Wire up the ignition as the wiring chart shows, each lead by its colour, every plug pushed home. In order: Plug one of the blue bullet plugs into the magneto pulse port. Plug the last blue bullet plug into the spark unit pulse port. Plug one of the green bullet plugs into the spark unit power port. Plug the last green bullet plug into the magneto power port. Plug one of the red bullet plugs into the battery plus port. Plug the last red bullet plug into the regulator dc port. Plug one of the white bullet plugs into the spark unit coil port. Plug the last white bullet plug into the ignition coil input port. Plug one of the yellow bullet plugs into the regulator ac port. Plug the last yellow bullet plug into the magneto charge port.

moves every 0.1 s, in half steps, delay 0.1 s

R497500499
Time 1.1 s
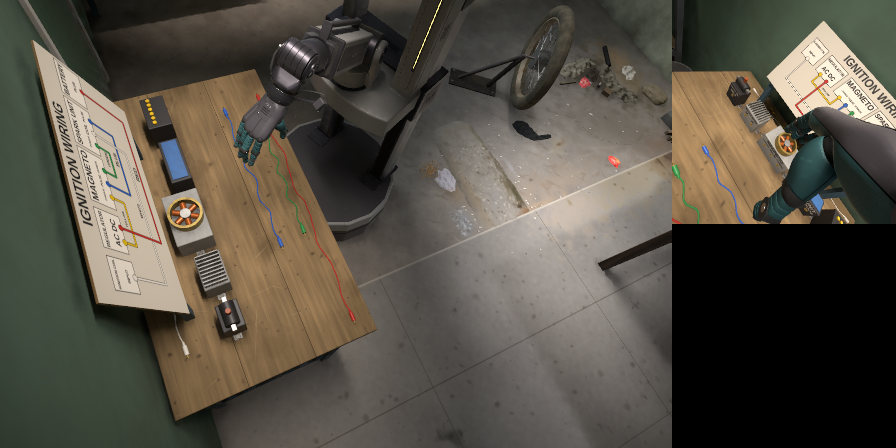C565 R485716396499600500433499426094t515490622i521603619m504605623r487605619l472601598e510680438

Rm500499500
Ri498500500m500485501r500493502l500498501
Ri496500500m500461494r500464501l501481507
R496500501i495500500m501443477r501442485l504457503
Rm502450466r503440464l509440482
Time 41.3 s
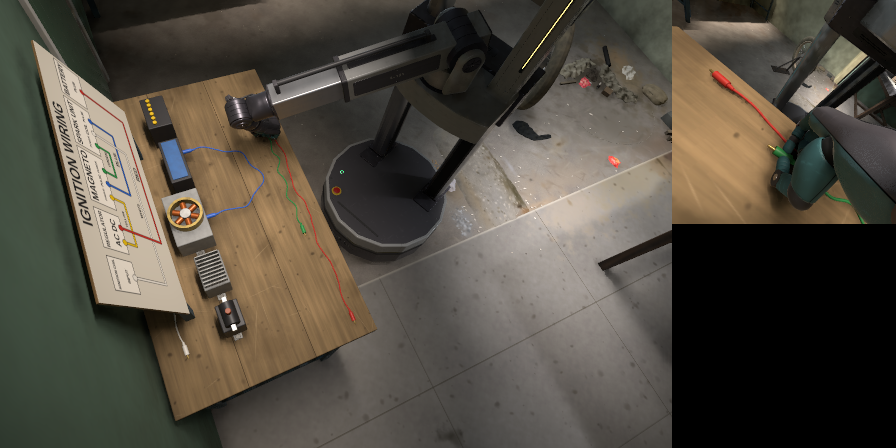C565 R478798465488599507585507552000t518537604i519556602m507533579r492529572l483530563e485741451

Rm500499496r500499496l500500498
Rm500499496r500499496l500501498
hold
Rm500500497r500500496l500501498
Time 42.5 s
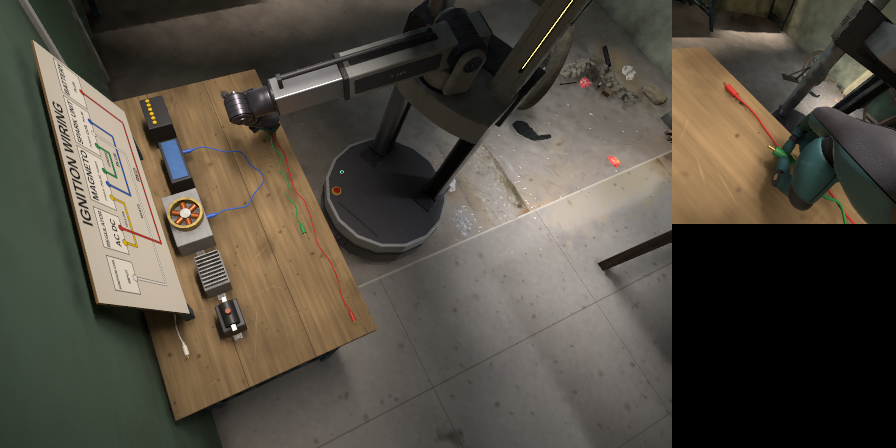C565 R476786462487599504576508564000t517538604i519557603m507533570r492529564l483531556e487732447

R481458473498460501500
R476472464498460501500
R469484458498460501500
R467494453499460503500
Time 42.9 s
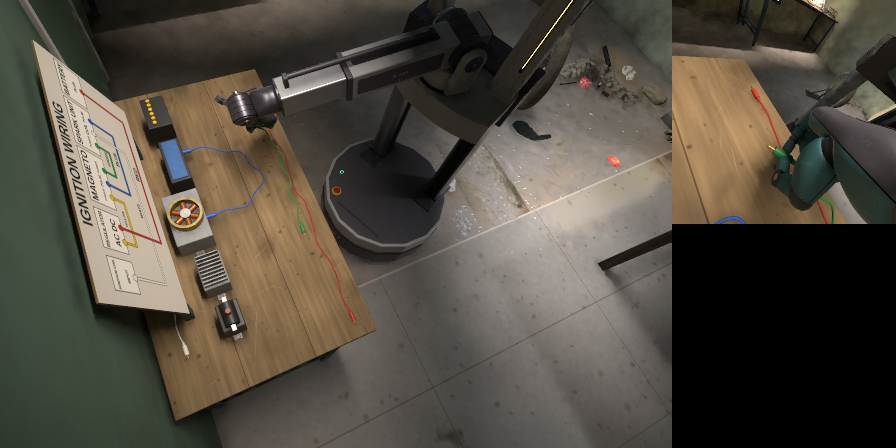C565 R472779456486599498554509583000t517538604i519557603m507533570r492529564l483531556e490724441

R466498449499460503500
R465500447498460501500
R463500448498460501500
R464500450498460501500
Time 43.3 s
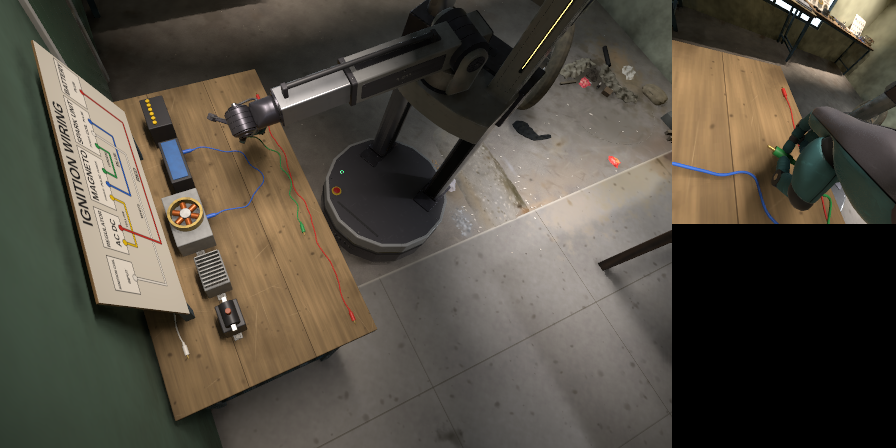C565 R465778447486599494532510594000t517538604i519557603m507533570r492529564l483531556e490723432

R466502449496460501500
R466504451496460501500
R466508451496460501500
R467518453498462501500t503518487i503486491
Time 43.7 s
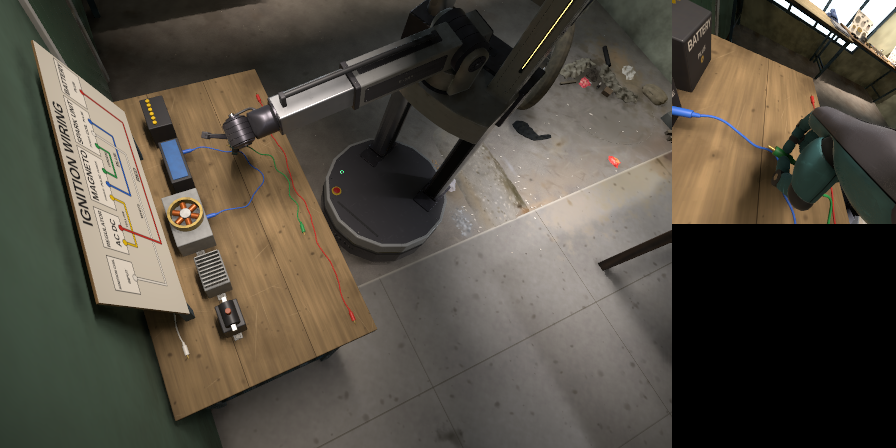C565 R458779436489599489503511599000t517538604i519557603m507533570r492529564l483531556e489723425

R468526456498462501500
R469532458496460501500
R472536459496460500500
R476534464497470499500
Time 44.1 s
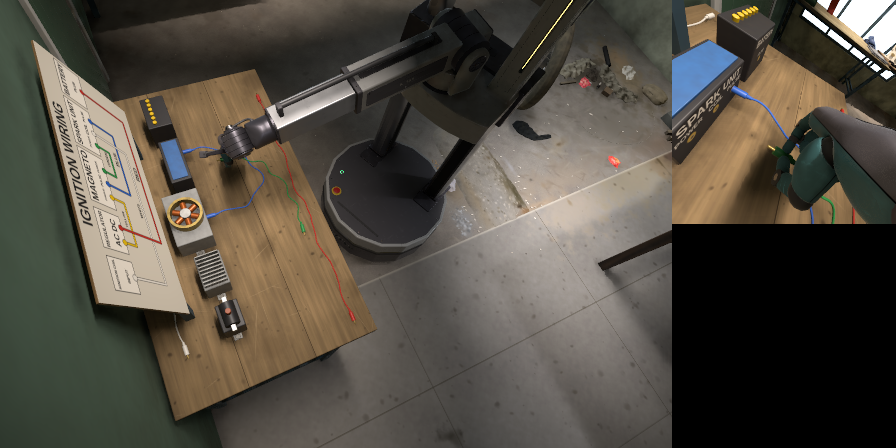C565 R451784425493599484471513595000t517538604i519557603m507533570r492529564l483531556e488727420

R479528472498480501500
R487518483
hold
hold
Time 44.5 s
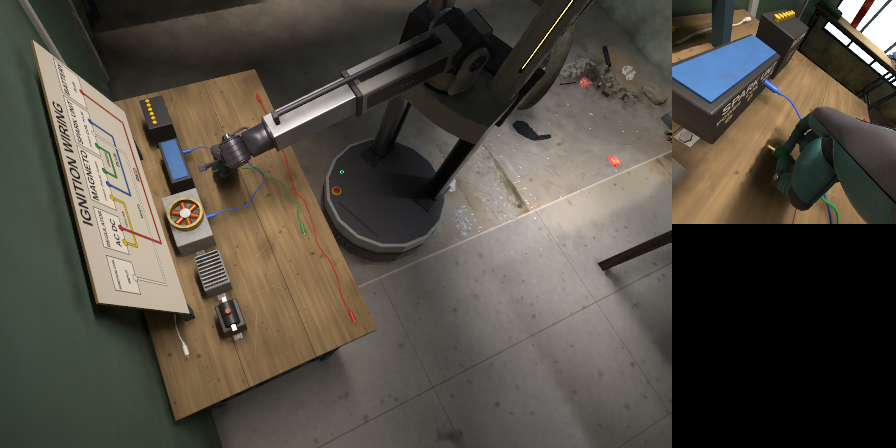C565 R447789420495598483460514591000t517538604i519557603m507533570r492529564l483531556e486732417

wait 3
R498500501
hold
hold
Rt504518486
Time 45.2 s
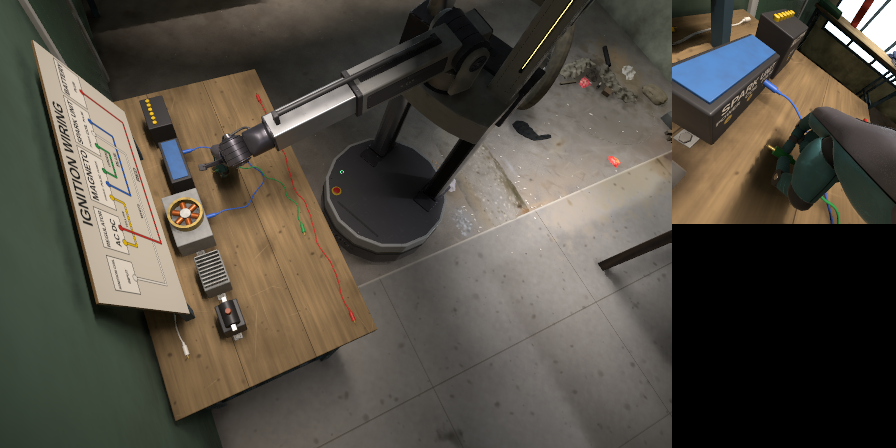C565 R447789421495598483460514591000t517538604i519557603m507533570r492529564l483531556e486732417

hold
R495500498
R472500489
R452498480501502497500
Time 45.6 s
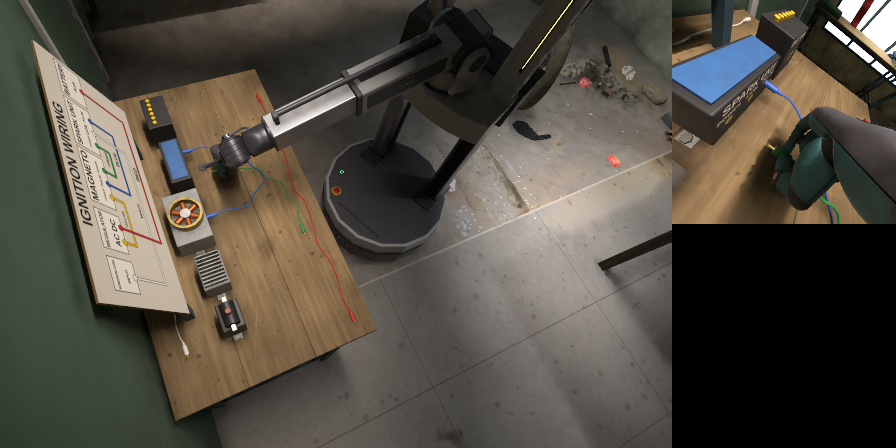C565 R447789420495598483460514591000t518538604i519557603m507533570r492529564l483531556e486732417

R447498478
R457500482
R475500490
hold
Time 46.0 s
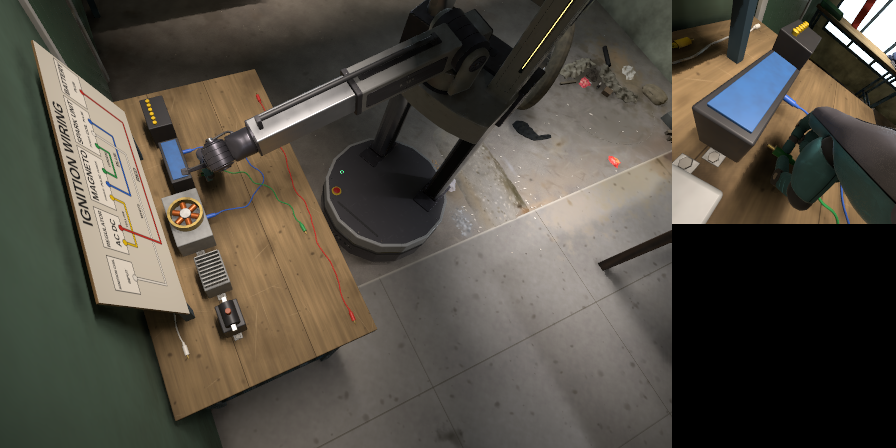C565 R437789416496599483461514591000t518538604i519557603m507533570r492529564l483531556e475732412

hold
hold
R492500495500498500500
R481500490499494503500
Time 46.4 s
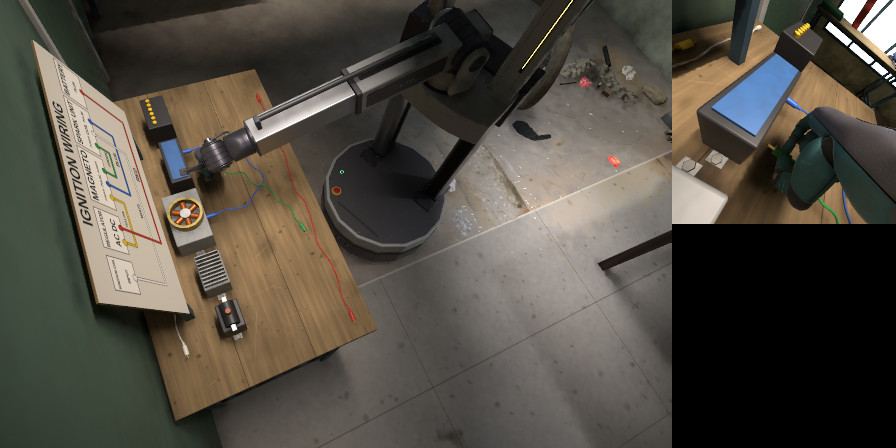C565 R436789416496599483461514591000t518538604i519557603m507533570r492529564l483531556e475732412

R481500490
R487498494
R492498497
R493500498
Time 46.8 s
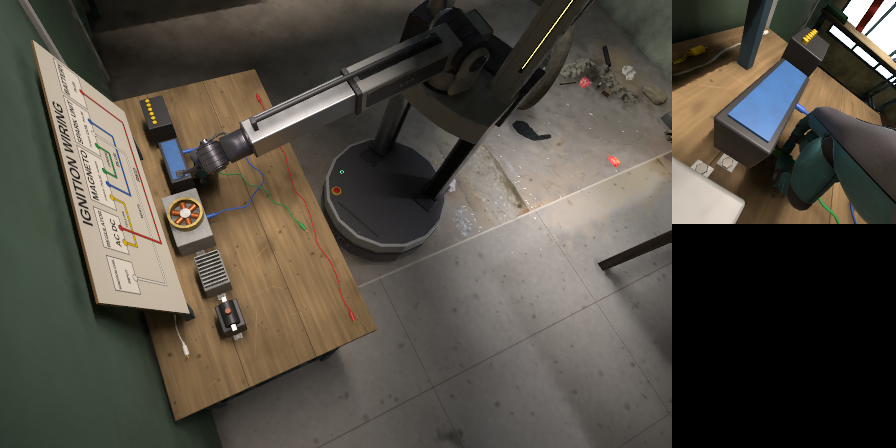C565 R433789414496598483458514590000t518538604i519557603m507533570r492529564l483531556e472732411

hold
hold
R497500499
hold
hold
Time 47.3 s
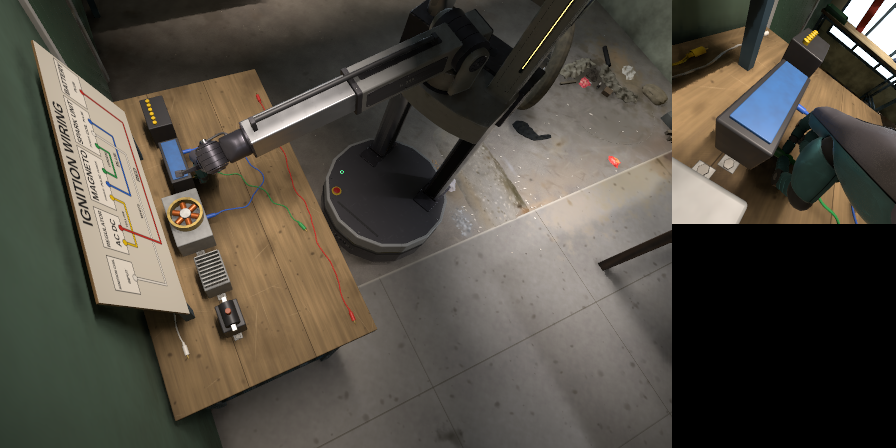C565 R433789414495598483458514590000t518538604i519557603m507533570r492529564l483531556e472732411

R492500497500506500500
R487500494500512500500
R485500493500514500500
R484500491500514500500
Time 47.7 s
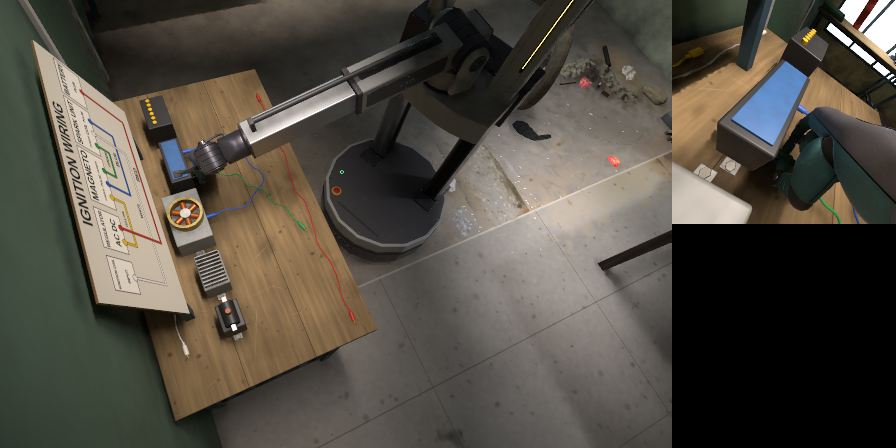C565 R432789414495598483462514591000t517538604i519557603m507533570r492529564l483531556e471732410

R484500491
R485500493499504498500
hold
hold
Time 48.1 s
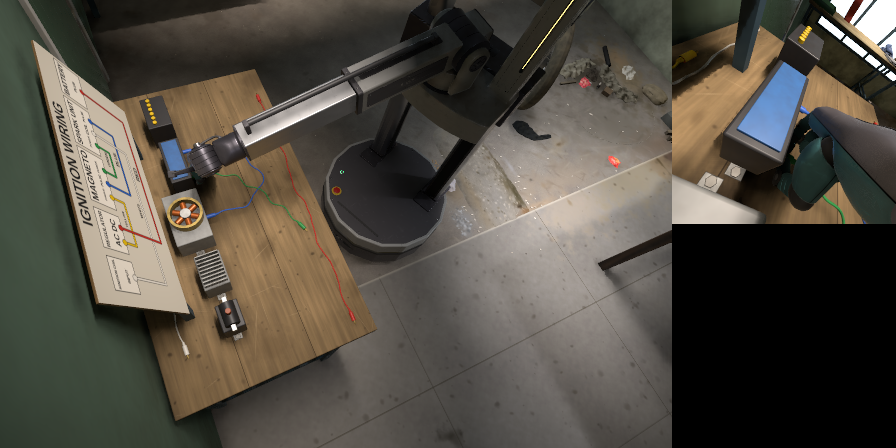C565 R431789413494598483468514594000t516538604i519557604m507533570r492529564l483531556e468732408

Rt505518485i503485491
hold
R492500497
R497500497500492500500
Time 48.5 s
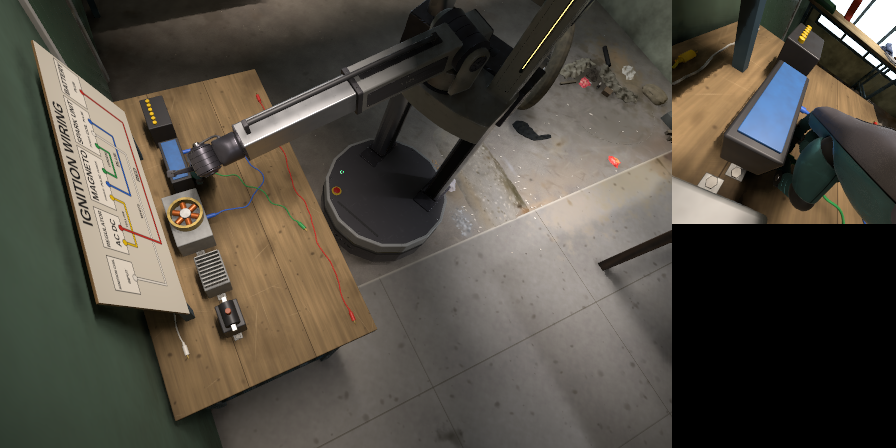C565 R430789413494598483468514594000t516538604i519557604m507533570r492529564l483531556e467732408

R500500500500486500500
R503500501502486499500
R505500502502488499500
R503500501500492500500
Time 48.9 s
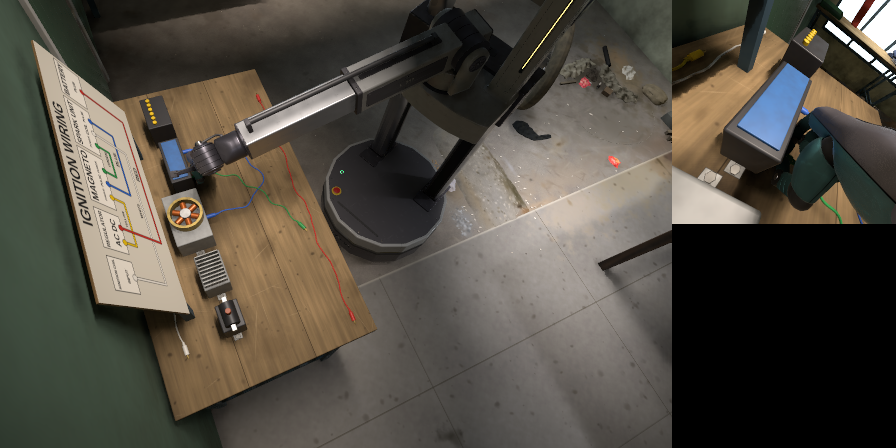C565 R431789413495598483462514591000t518538604i519557604m507533570r492529564l483531556e469732409

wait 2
R502500499
hold
Rt501510493i501493496
R500500500t499500500i500500501r500500499
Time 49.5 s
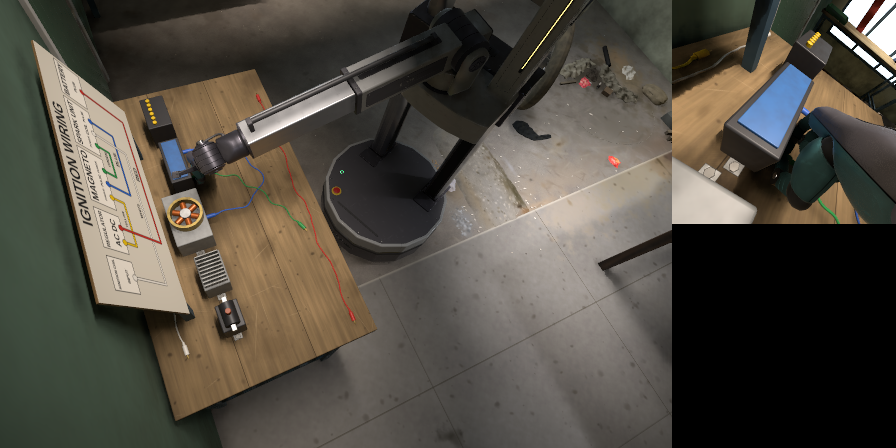C565 R431789413496598483459514590000t519538604i519556604m507533570r492529564l483531556e470732410

R499500498t500499500i500501500r500499500
Ri500501500r499500500
Rt500499500r500501500
Rt500498500i500501500r500501500
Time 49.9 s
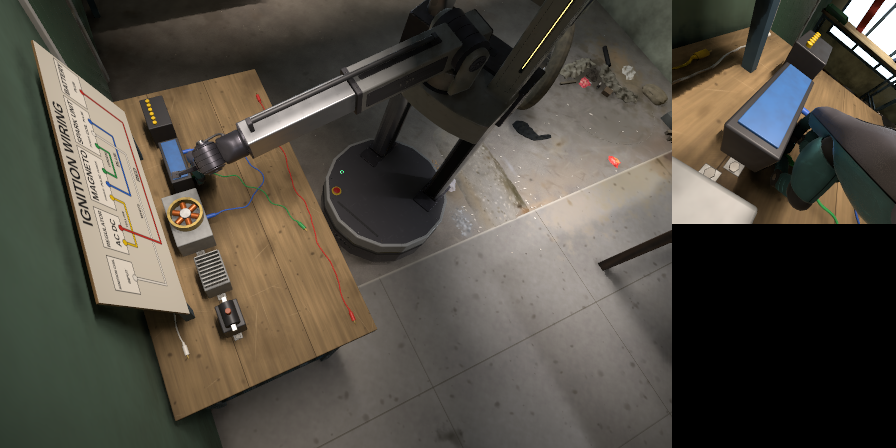C565 R431789413496598483459514590000t519537605i519559604m507533570r492529565l483531556e470732410

Rt500494500i499504501m500500501l500500501
Rt500496500i499506501m500502505r500500505l500500502
Rt499498499m500501510r500499506l500500509
R500494500i500502500m500500509r499501510l500501510
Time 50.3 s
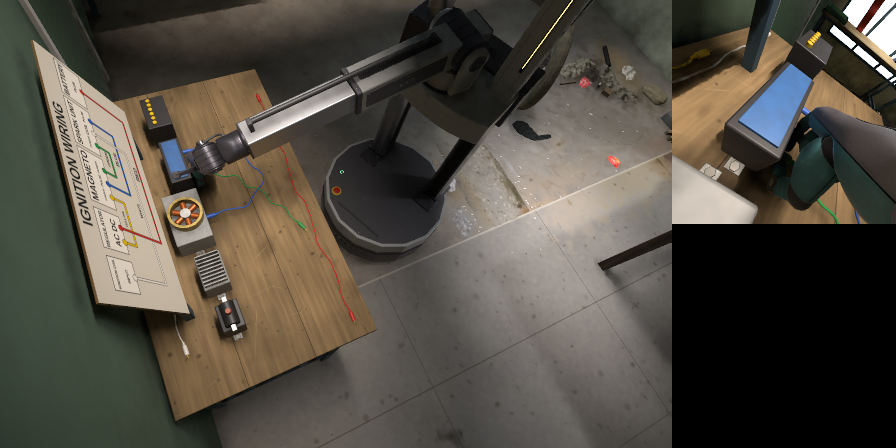C565 R431789413496598483459514590001t519532605i518562605m507533572r492529566l483531557e470732410

R501486502i500499499m500502509r499501505l500500507
R514478503500496500500m499502507r499501503l500500505
R536476505500490500500m499502504r500501502l500500504
R553478503500480500500m500501503r500501502l500501502
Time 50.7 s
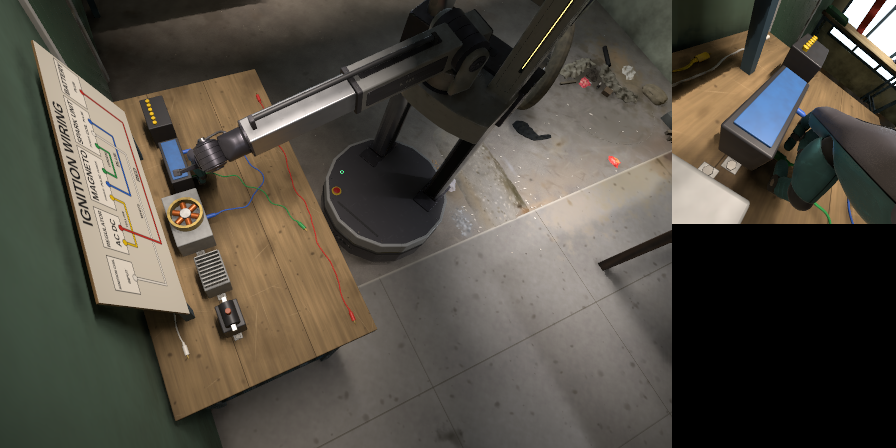C565 R433786414496598482457514589003t518532604i518564605m506535584r491530576l483531567e471730410

R556480502501470502500m500501502r500501502l500501502
R557484498501462502500l500501502
R555488492501460502500
R554492484499460503500
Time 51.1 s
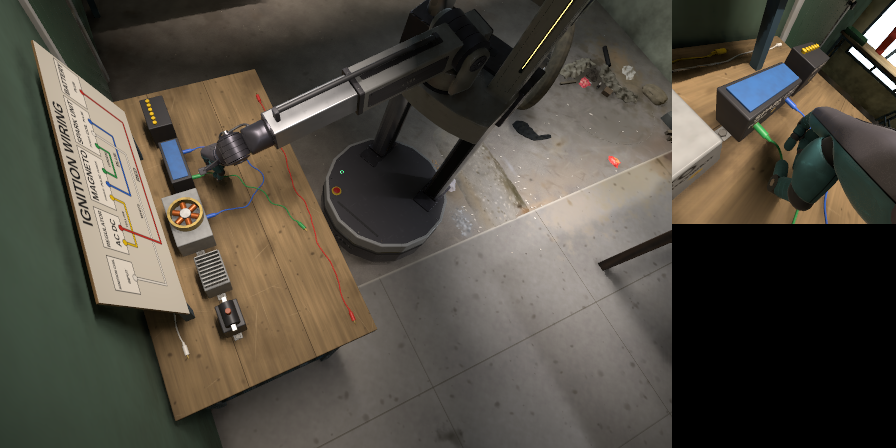C565 R445782414499598482438513577003t518532604i518563605m506536586r491531578l482532570e486726415

R553496477499462503500
R555500475499462503500
R554500473498460501500
R553500471498460501500
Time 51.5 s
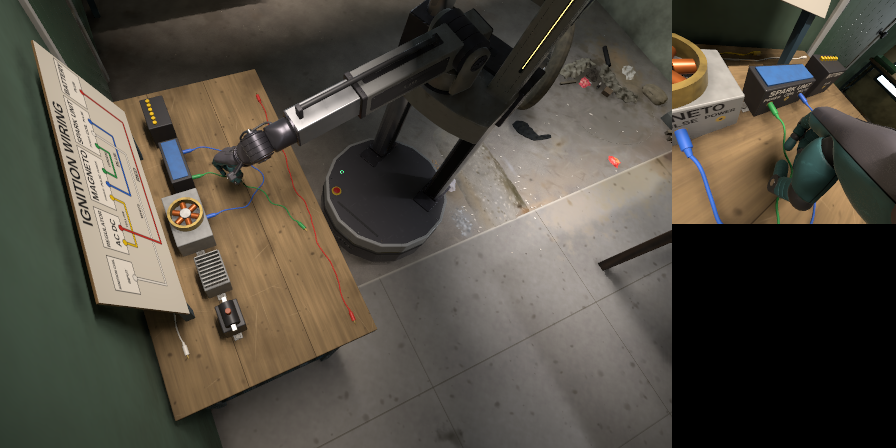C565 R455781410501598482421512560003t518532604i518563605m506536587r491531579l482532570e500725418

R551500472498460501500
R551500472499462503500
R553500471496462501500
R553500471496460501500
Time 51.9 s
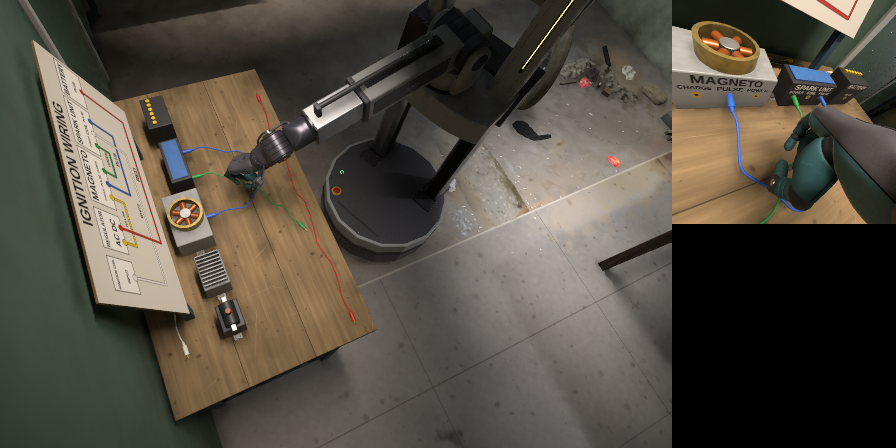C565 R468781403505598483406510531003t518532604i518563605m506536587r491531579l482532570e512725420

R552500474496460501500
R551500472498460501500
R551500472498460501500
R553500471496460501500
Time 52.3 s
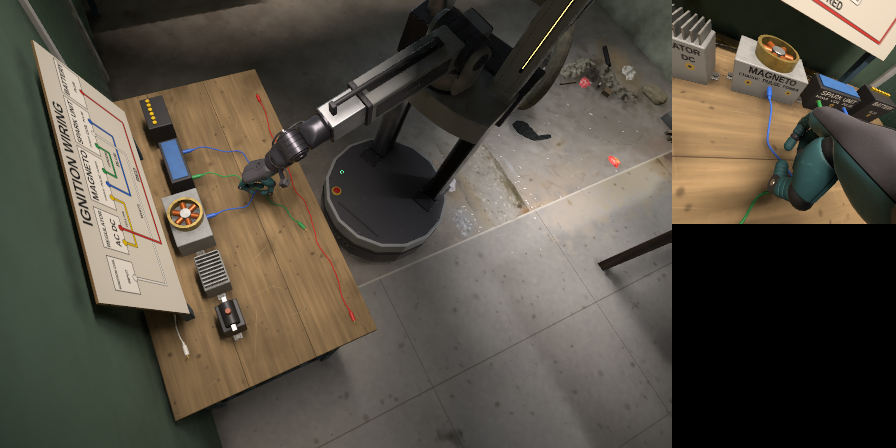C565 R479781397509598484400510503003t518532604i518563605m506536587r491531579l482532570e522725422

R554500473496462500500
R551500472497462499500
R551502470497460499500
R551504472497460499500
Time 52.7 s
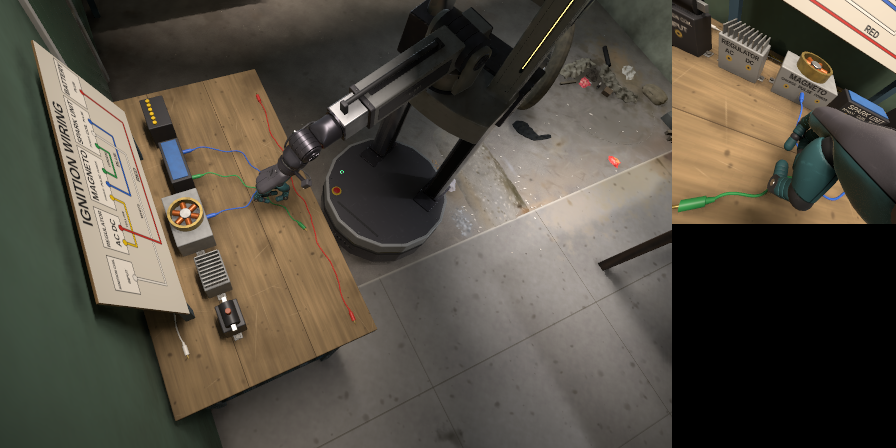C565 R491781392513598486404509475003t518532604i518563605m506536587r491531579l482532570e529725424

R550508474496460500500
R548514475496460500500
R545522478497460497500
R543530479497462497500
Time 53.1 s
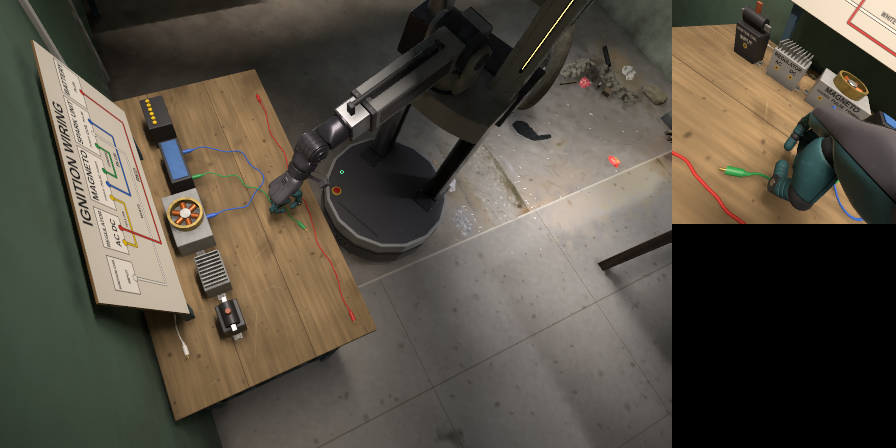C565 R502783386516598488415507448003t518532604i518563605m506536587r491531579l482532570e534727425

R542536480497462497500
R539536483497466499500
R535532485497476499500
R525524488497488499500
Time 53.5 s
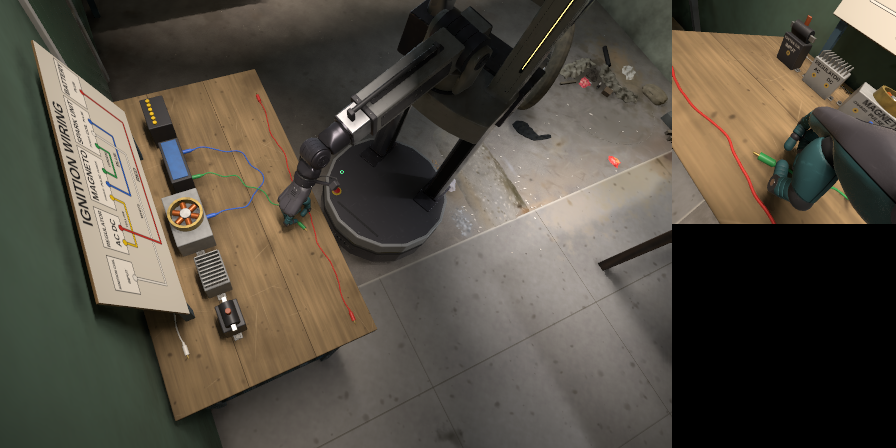C565 R510790383519598491431507428003t518532604i518563605m506536587r491531579l482532570e536732425

hold
R500504500
hold
hold
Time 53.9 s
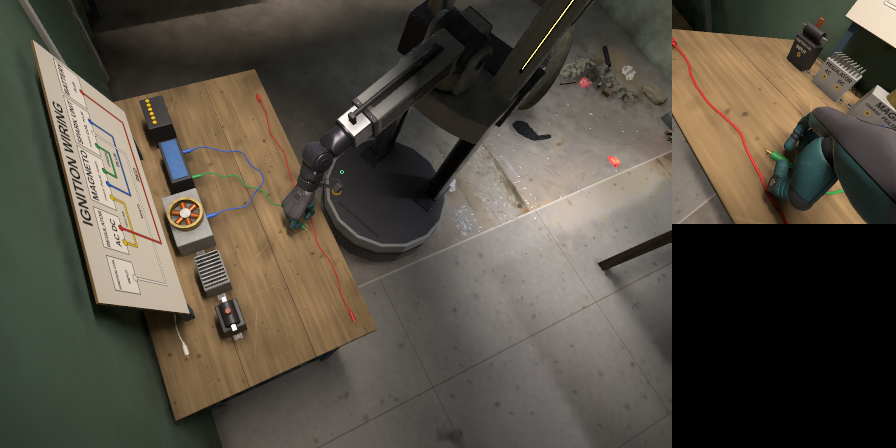C565 R513792382520598491433507426003t518532604i518563605m506536587r491531579l482532570e537735424

R496512500500504500500
R493522498500508500500
R493526498
R497522499
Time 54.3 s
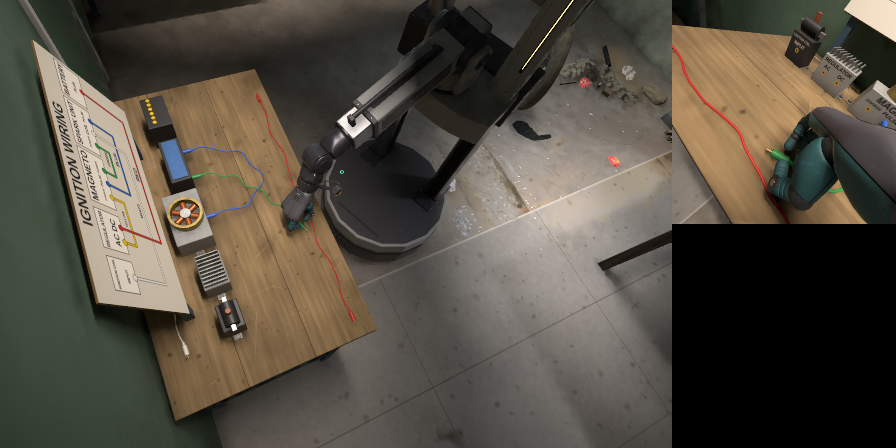C565 R512795381519598490431507428003t518532604i518563605m506536587r491531579l482532570e537737424

R497516499500502500500
R497510499
hold
R500502500
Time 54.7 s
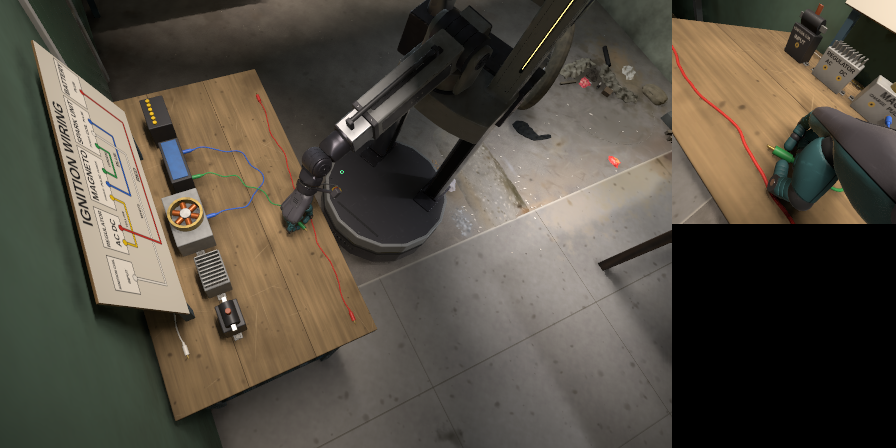C565 R512798381519598490430507429003t518532604i518563604m506536587r491531579l482532570e537740424

hold
hold
Rt500501500i500499500
Rt500505500i501496499
hold
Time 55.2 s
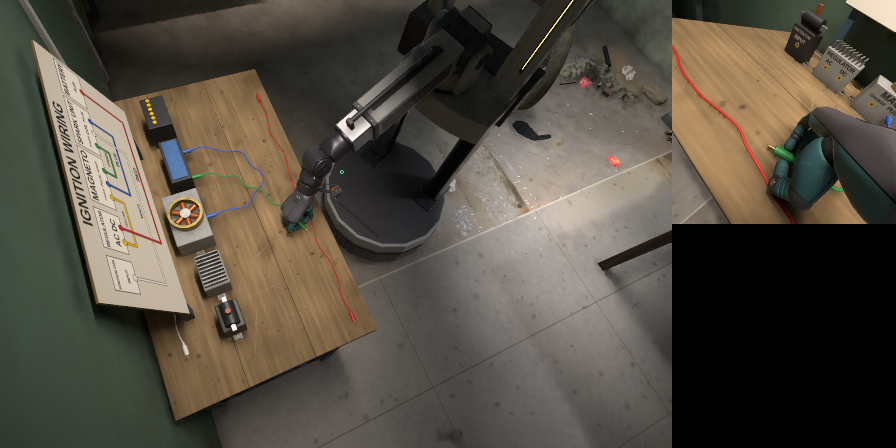C565 R512798381519598490430507429002t518533604i518563604m506536587r491531579l482532570e537740424

Ri501496499
Rt500501500i500496499
Rt500503497i500495497m500499499r500500498l500500499
R498502501t501510493i502489494m500498496r500499496l501499497
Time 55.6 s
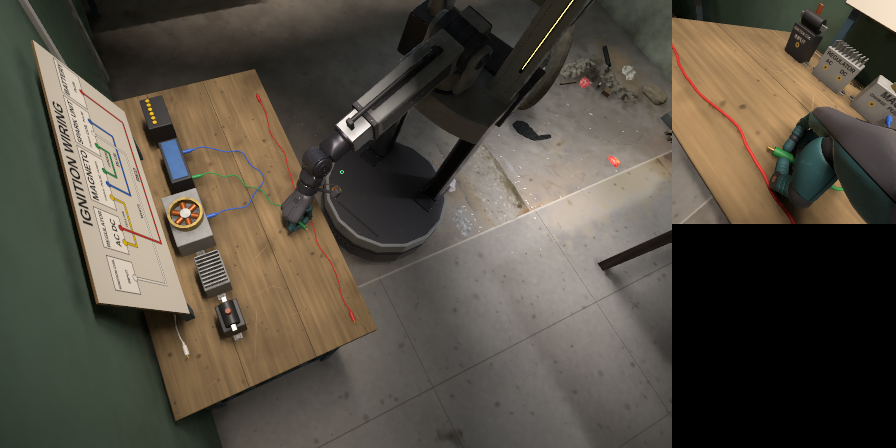C565 R512798381519598490430507429000t518536604i519559603m506536587r491531579l482532570e537740424

R498504501t502516489i503486490m500498496l501499496
Ri503487491m500498496r500499496l502499496
Rt502519489i502486491m500498496r500499496l502500496
R499504498m500499496r500499496l501500496
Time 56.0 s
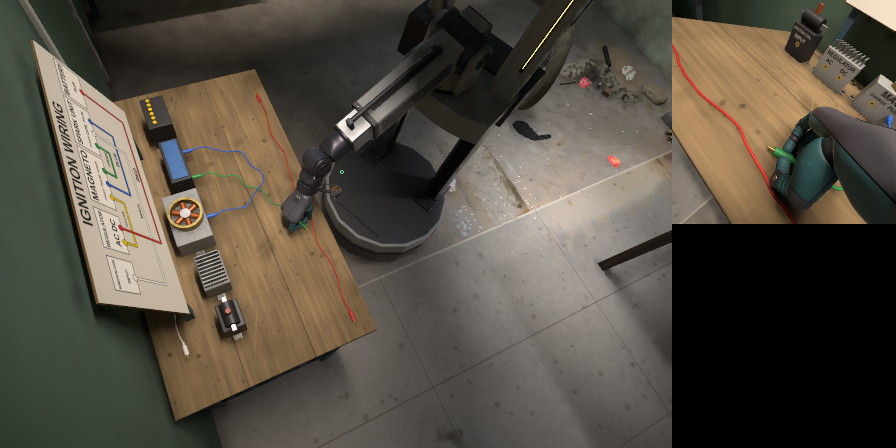C565 R512798381519598490430507429000t518537603i520556601m506534583r492530575l483531566e537740424

Rt502518488m500499496r500499496l501499496
Rm501499496r500499496l500499496
R497504499m501499496r500499496
Rm500499496r500499496l500500498
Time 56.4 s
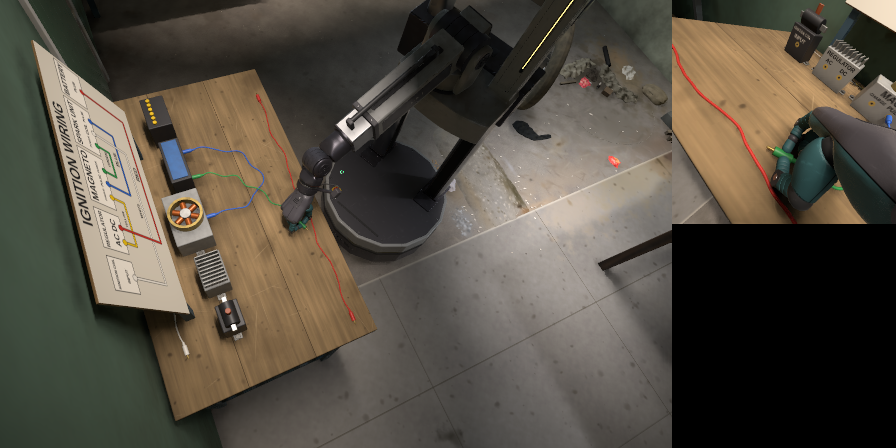C565 R512798381519598490430506429000t518537604i520556602m507532577r492529570l484530560e537740424

Ri502486492m500499496r500499496
hold
Rm500500497r500500497l500501499
R497500499
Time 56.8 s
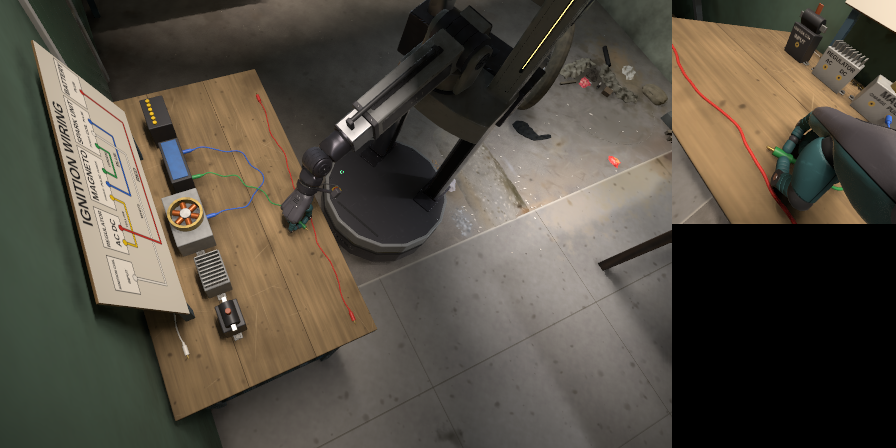C565 R512798381519598490430506429000t518537604i519556602m507531572r492528567l483530558e537740424

R497492499
R497480499t503518486m500501499r500501497
R492466501501508497500
R484454504501516497500
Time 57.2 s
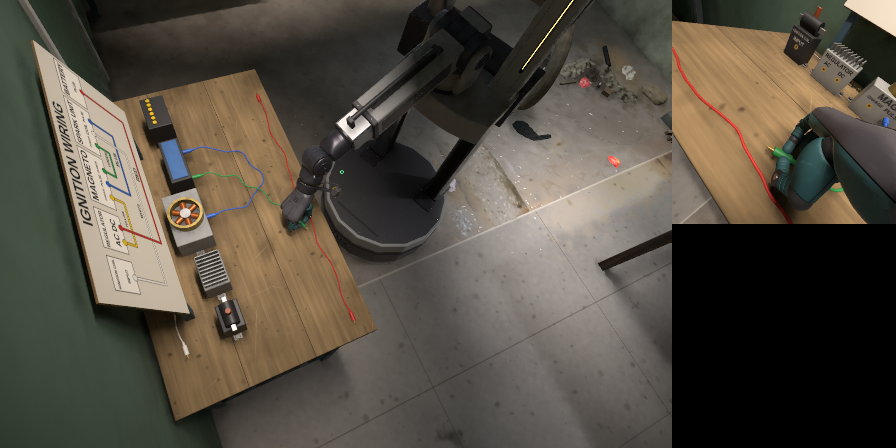C565 R512796381519598490430507429000t518537604i519556603m507532570r492529565l483531557e537739424

R482452505503526497500
R482454505503534497500
R481458505505538496500
R478460504505540496500
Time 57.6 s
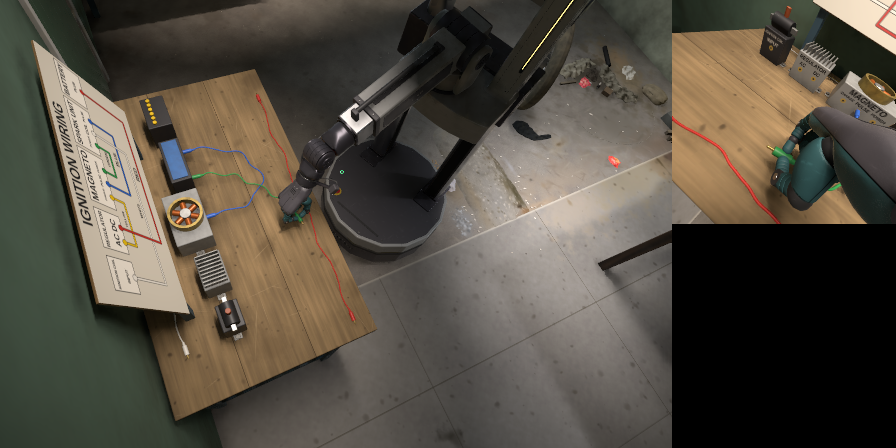C565 R508786382520597488417510445000t518538604i519556603m507532570r492529564l483531556e538730423

R474468506503540497500
R469476508503538497500
R463484510502538495500
R459490511502538495500
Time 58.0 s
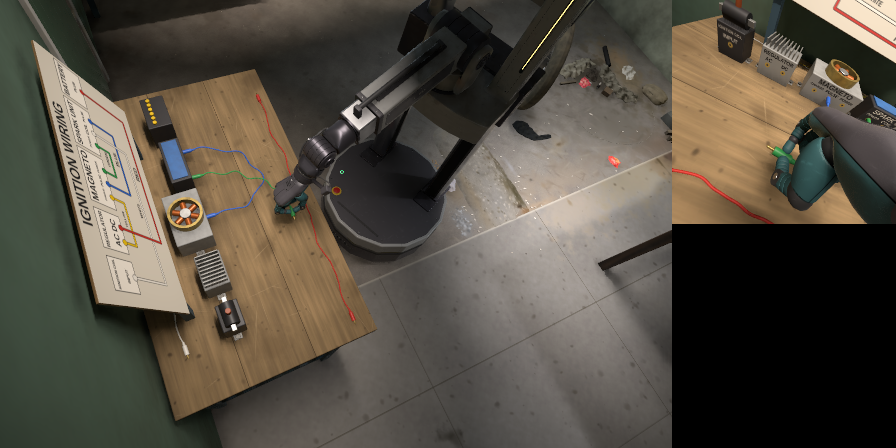C565 R503779384519597484405514471000t518538604i519556603m507532570r492529564l483531556e538724420

R456498513502538495500
R454500513502538495500
R451500512502538495500
R451500512500538496500
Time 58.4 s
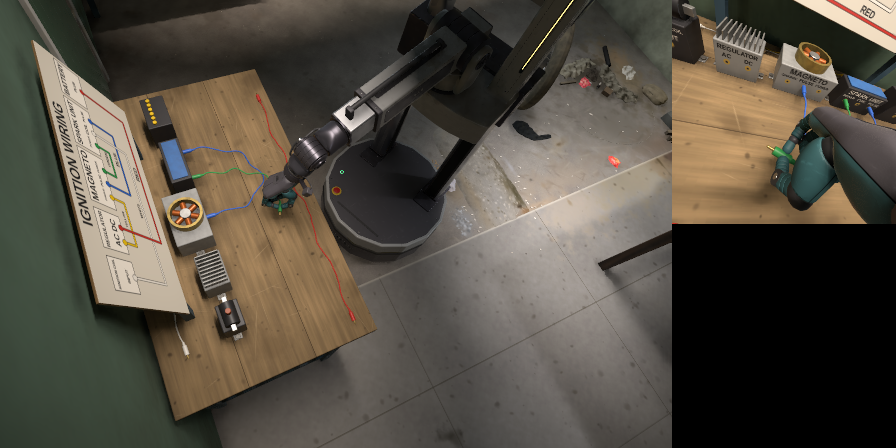C565 R495778386518596480402517494000t518538604i519556603m507532570r492529564l483531556e532722417

R453500511500538496500
R454500513500538496500
R452502514500540496500
R452502514500540496500
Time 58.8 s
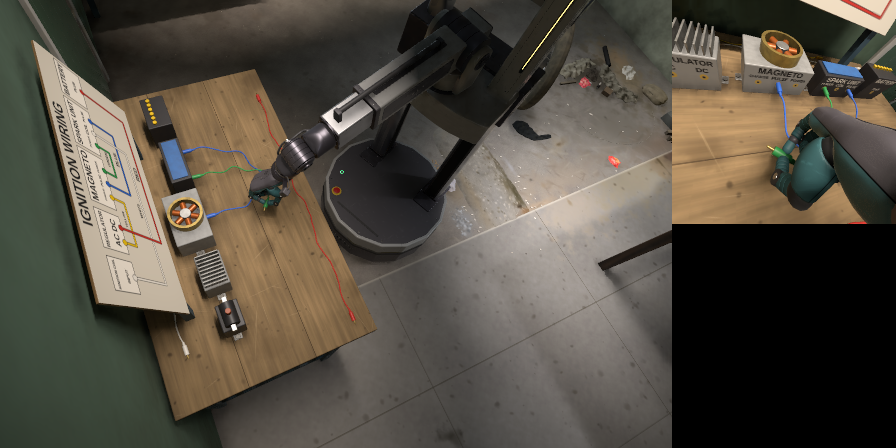C565 R484778389515596475406522525000t518538604i519556603m507532570r492529564l483531556e524722414

R453502511500538496500
R454500513499538496500
R454502513499538496500
R454506513499538496500
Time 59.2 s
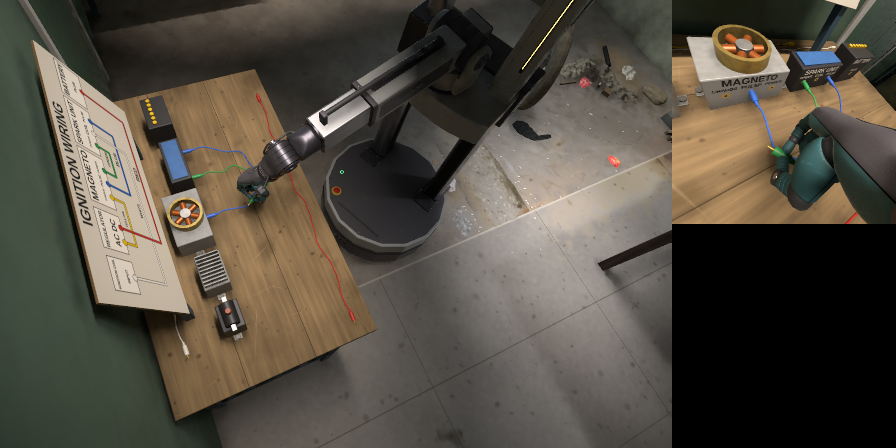C565 R475778391511595471415525547000t518538604i519556603m507532570r492529564l483531556e515722411

R457510512499538496500t502519485
R459514511497538497500
R461520511497538497500
R461526511497538497500
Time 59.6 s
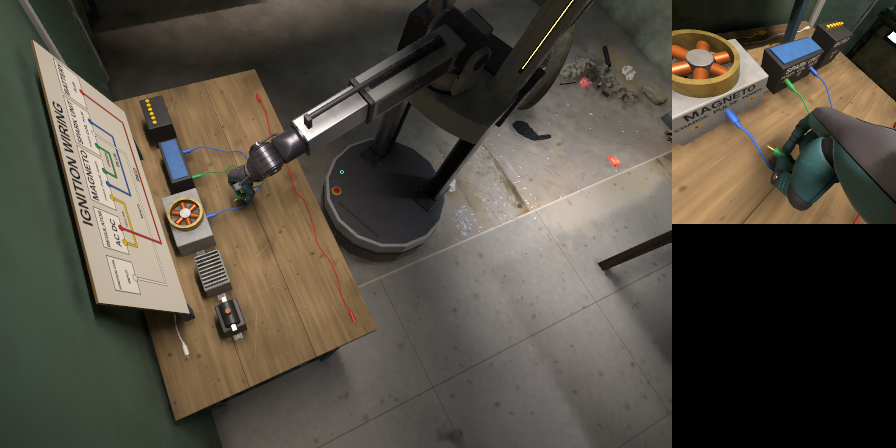C565 R466780394505594466432528568000t518538604i519556603m507532570r492529564l483531556e506723409

R463530510497538497500
R463530510497536497500
R468528510497528499500
R471524509499520498500
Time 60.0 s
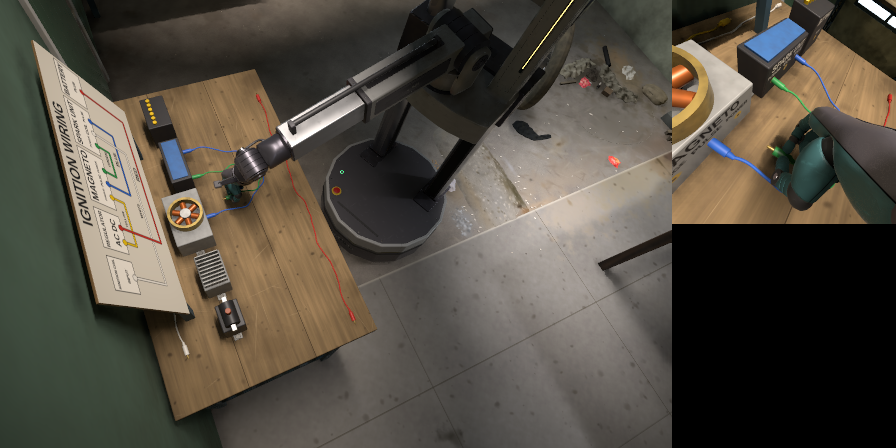C565 R458786396498593463454532583000t518538604i519556603m507532570r492529564l483531556e496728407

R481514505
hold
hold
hold
hold
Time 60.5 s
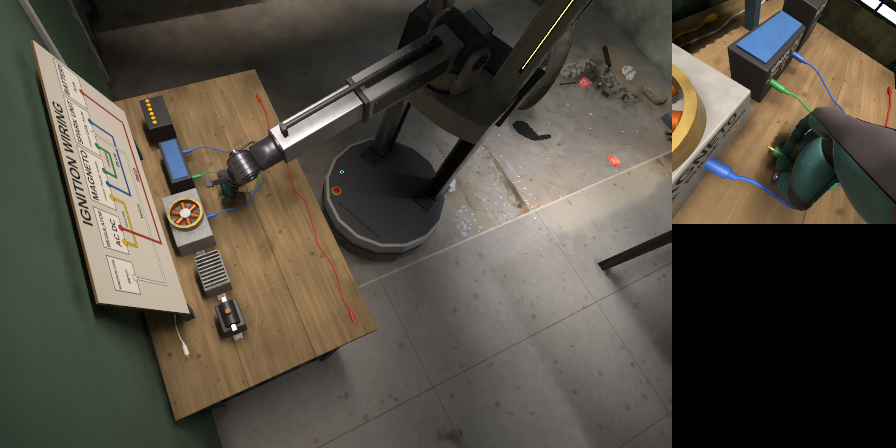C565 R454789397495593463461532586000t518538604i519556603m507532570r492529564l483531556e492730406

R477500490
R455498483501500497500t502519484i503487491
R450498481501498497500
R460498485501498497500
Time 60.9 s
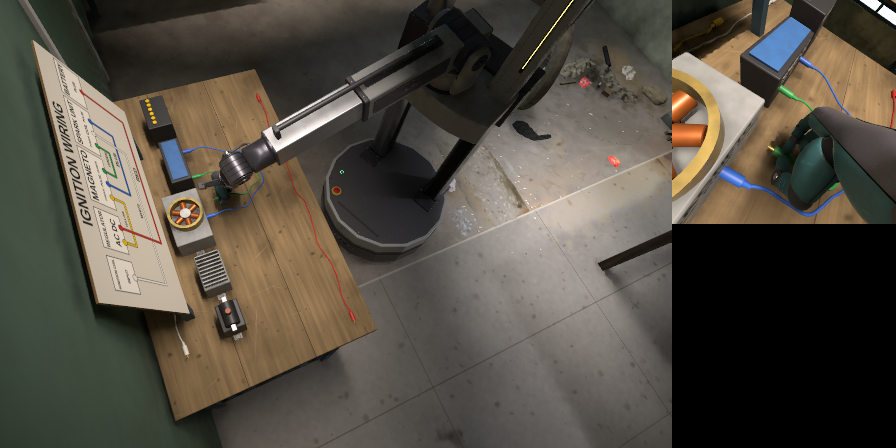C565 R449789395496593464462532587000t518538604i519556603m507532570r492529564l483531556e487730404

R472498489
R482500492
R490500495
R492500497
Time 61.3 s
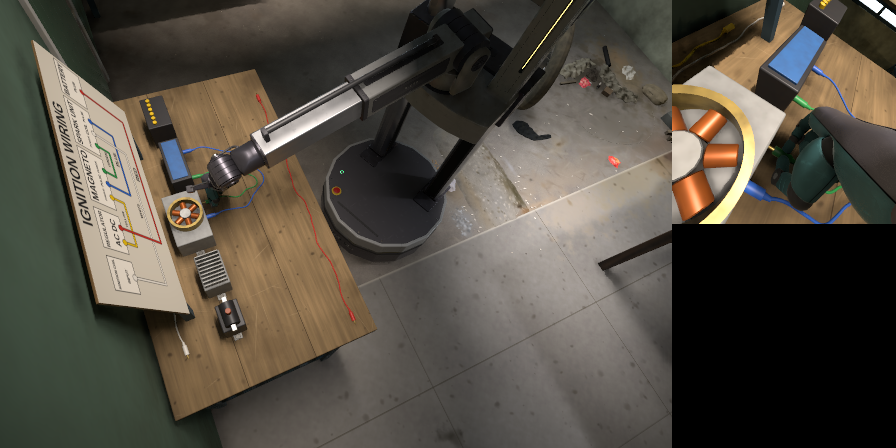C565 R443789393497593464461532586000t518538604i519557603m507532570r492529564l483531556e480730401

R493500498
R493500498
R495500498
hold
